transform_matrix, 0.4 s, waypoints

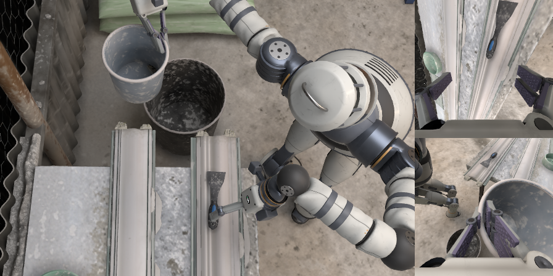R 263 -453 950, 28 68 -68, 95 -29 10, 8. L 454 -2 928, 40 -25 -88, -76 44 -47, 120. Camera 765 146 2250, -28 -23 -93, -70 71 4
right matrix: 0.136 0.952 0.276 0.263 0.677 -0.292 0.675 -0.453 0.723 0.095 -0.684 0.950; gripper: 0.008
left matrix: -0.509 -0.762 0.400 0.454 -0.860 0.442 -0.253 -0.002 0.016 -0.473 -0.881 0.928; gripper: 0.120

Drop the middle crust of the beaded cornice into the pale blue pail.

right matrix: 0.297 0.855 0.425 0.335 0.611 -0.512 0.603 -0.419 0.734 0.081 -0.675 1.001; gripper: 0.000
left matrix: -0.510 -0.762 0.400 0.454 -0.860 0.443 -0.254 -0.003 0.016 -0.473 -0.881 0.928
